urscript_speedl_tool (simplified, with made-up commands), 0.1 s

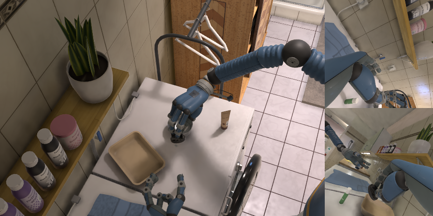R -26 1516 933, -45 74 -50, -55 -67 -51, 3, tips 26 62 196, 42 93 199, 11 91 198, -19 69 90. L -77 1446 660, 13 -6 99, 95 -29 -15, 88, tips 27 -18 198, 42 -132 200, 11 -132 200, -18 -65 107. Camera 1728, -5 82 57, 100 7 0

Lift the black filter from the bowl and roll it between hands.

right: speedl(in_tool([0.101, 0.125, 0.028, -0.65, 0.31, -0.05]), a=5)
right: rq_move(255)
right: set_thumb([-0.001, 0.010, 0.000])
right: set_index([0.000, 0.000, 0.000])
right: set_middle([0.000, 0.000, 0.000])
right: set_ring([0.000, 0.000, 0.000])
left: speedl(in_tool([-0.030, 0.014, 0.047, -0.32, 0.12, 0.13]), a=5)
left: rq_move(109)
left: set_thumb([0.000, 0.000, 0.000])
left: set_index([0.000, 0.000, 0.000])
left: set_middle([0.000, 0.000, 0.000])
left: set_ring([0.000, 0.000, 0.000])
